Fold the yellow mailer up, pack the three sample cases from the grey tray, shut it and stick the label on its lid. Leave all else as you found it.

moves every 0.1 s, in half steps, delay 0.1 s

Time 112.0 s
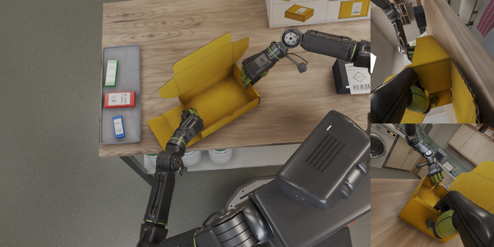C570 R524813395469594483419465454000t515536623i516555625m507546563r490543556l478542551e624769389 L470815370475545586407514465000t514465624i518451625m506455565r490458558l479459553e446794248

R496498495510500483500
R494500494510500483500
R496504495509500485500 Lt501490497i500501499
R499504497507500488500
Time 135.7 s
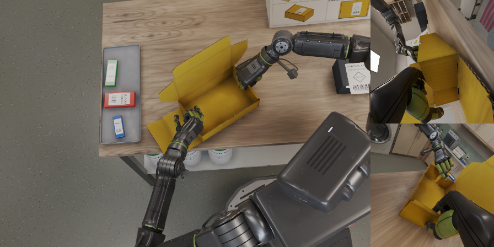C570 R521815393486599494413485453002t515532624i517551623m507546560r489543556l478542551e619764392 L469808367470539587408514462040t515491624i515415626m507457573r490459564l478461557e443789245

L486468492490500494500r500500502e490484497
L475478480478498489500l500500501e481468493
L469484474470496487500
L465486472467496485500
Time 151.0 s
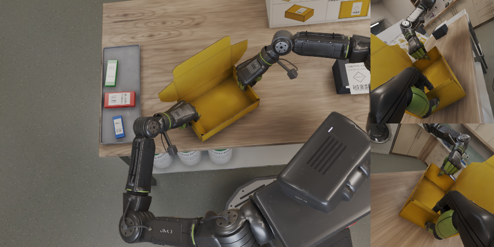C570 R521815393486599494413485453002t515531624i517550623m507546560r489543556l478542551e619763392 L475812361520597514420525445003t516468622i517444622m507455563r490458556l478458551e437783270

L497508498507500488500
L495508497508500486500
L495508497509500485500i505523488
L495508497509500485500
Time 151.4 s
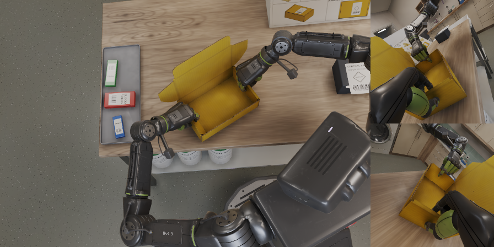C570 R521815393486599494413485453002t515531624i517550623m507546560r489543556l478542551e619764392 L475812360529594520423535447002t516466622i516443623m507455563r490457556l478458551e438785267

L497506498506500490500t507470485i505526487
L497506501503500495500
hold
Lt507472486i505528485
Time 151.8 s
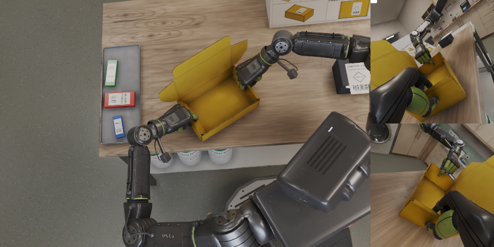C570 R521815393486599494413485453002t515531624i517550623m507546560r489543556l478542551e619763392 L474812360535590524425543449002t516465622i517441624m507455563r490457556l478458551e439787265

hold
L500506500494498506500t506478491i503521491m500499499
L502506501488498516500t506486495i502513495
L503506502484500523500t506491497i501508497e486474520
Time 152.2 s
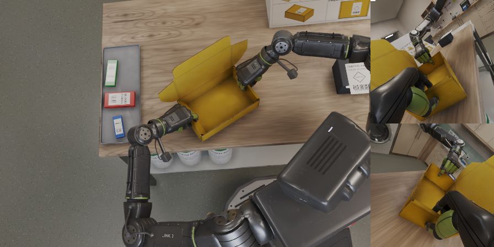C570 R521815393486599494413485453002t515531624i517550623m507546560r489543556l478542551e619763392 L474812360530593521424537447003t516466622i517441624m507455562r490457556l478458551e438785267

L501506503481500524500t506494498i500505498
L502510501480500525500t504496499i499503499
L502512501478500529500t502498500i499502500
L501512503484498523500t501500501i500502500
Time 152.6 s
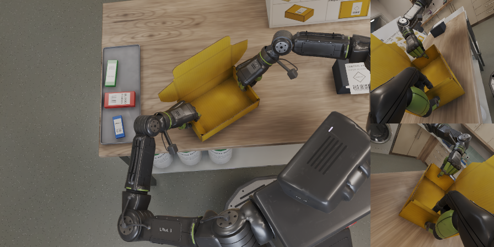C570 R521815393486599494413485453002t515532624i517550623m507546560r489543556l478542551e619763392 L475813360511599508418514444005t519466622i515438624m507454562r490457556l478458551e436780273

L499510502493498512500t500501501i500502500
Lt499501500
L495506497497500501500t499501500i500502500m500500501
Lm500501501l500500501
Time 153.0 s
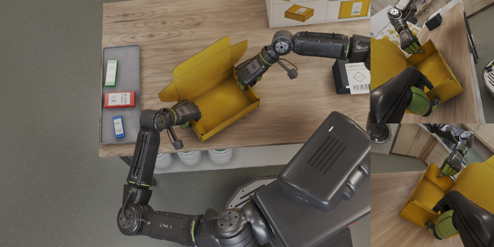C570 R521815393486599494413485453002t515532624i517550623m507546560r489543556l478542551e619763392 L475814361506600505418508443008t518468623i515437625m507455562r490457556l478458551e436780275

Lt498500500i501503499r500500501
L496504500t498491497i502513496m500501502r500501502l501501502
Lt500478491i504525489
Lt503470486i507533483
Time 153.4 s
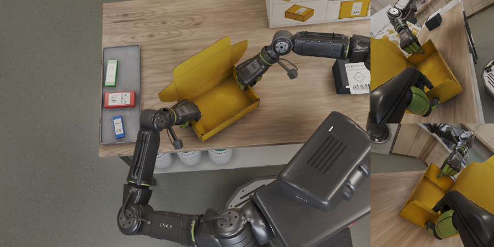C570 R521815393486599494413485453002t515532624i517550623m507546560r489543556l478542551e619763392 L475814361506600504418508443004t516466622i515438624m507456564r490458558l479459552e436780275

Lm500499500r500499499l500499499
Lt504469485i507533483m500499499r500499498
R498500499500500500500 L498500499500500500500i507533483
hold
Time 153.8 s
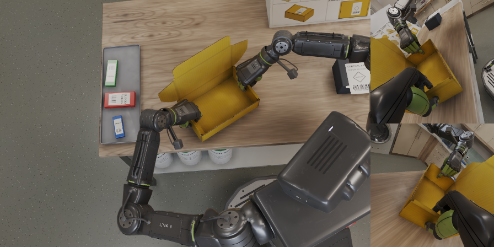C570 R522815393487599495413486453001t515532624i517551624m507545561r489543556l478542551e619763392 L475814361506600504418507443002t517465622i516440624m507455563r490457557l478458551e436780275

L500500500
L501500498
hold
L501500498501500498500
R500504496 L500500496505500491500
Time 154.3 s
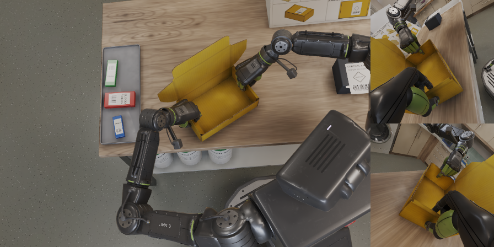C570 R521815393486599494413485453001t515532624i517551624m507545561r489543556l478542551e619763392 L474814361507600504418508443002t517465622i516441624m507455563r490457556l478458551e436780275

L499500495510500487500
R500506496 L499502495511500486500
R500508496 L500502496509500485500
R500510496 L500502496509500485500
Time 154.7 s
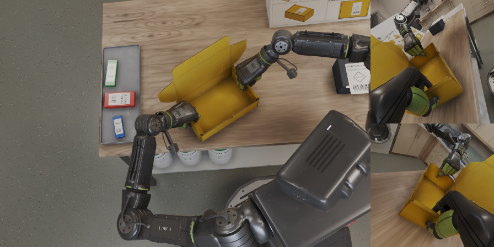C570 R521815393486599495413485453001t515532624i517551624m507546561r489543556l478542551e619763392 L474814360517598511419520444002t517464622i516440624m507454563r490457556l478458551e436782271

R500512496 L499502495511500486500
L499502495511500486500
R500514496 L499504495509500485500
R500516496 L499504495509500485500
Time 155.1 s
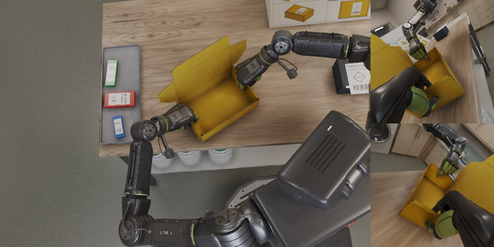C570 R521815393486599495413485453001t515532624i517551624m506546561r489543556l478542551e619763392 L474814360526595519422532446002t516464622i516440625m507454563r490457556l478458551e437784267

L500504496508500486500
Lt504471486i507534481
hold
hold
